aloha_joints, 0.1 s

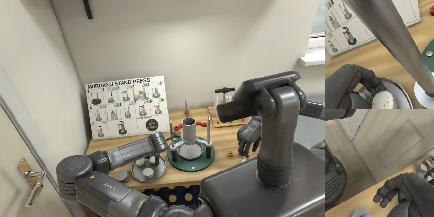R joints 64 71 -54 127 112 -75 -50, 326 -207 85, 0 0 -100, -18 98 0, 32, tips 15 23 124, 23 70 125, 6 70 125, -10 40 66, -22 39 60. L joints 102 41 -108 114 47 -74 95, 519 157 26, 0 0 -100, -98 -18 0, 39, tips 15 -20 124, 24 -74 125, 6 -74 125, -10 -40 60, -21 -40 55. Torso joints 200. Base. Camera -173 287 794, 78 -23 -58, -36 -93 -11
[1.778, 0.721, -1.892, 1.996, 0.826, -1.288, 1.650, 0.40, 0.015, -0.020, 0.124, 0.024, -0.074, 0.125, 0.006, -0.074, 0.125, -0.010, -0.040, 0.060, -0.021, -0.040, 0.055, 1.120, 1.244, -0.942, 2.208, 1.952, -1.301, -0.879, 0.33, 0.015, 0.023, 0.124, 0.023, 0.070, 0.125, 0.006, 0.070, 0.125, -0.010, 0.040, 0.066, -0.022, 0.039, 0.060, 0.200, 0.000, 0.000, 0.000]

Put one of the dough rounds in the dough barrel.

[1.783, 0.723, -1.890, 1.999, 0.832, -1.291, 1.646, 0.25, 0.016, -0.027, 0.123, 0.024, -0.071, 0.125, 0.006, -0.071, 0.124, -0.010, -0.040, 0.059, -0.021, -0.040, 0.054, 1.120, 1.244, -0.942, 2.208, 1.952, -1.301, -0.879, 0.33, 0.015, 0.023, 0.124, 0.023, 0.070, 0.125, 0.006, 0.069, 0.125, -0.010, 0.040, 0.066, -0.021, 0.039, 0.060, 0.200, 0.000, 0.000, 0.000]
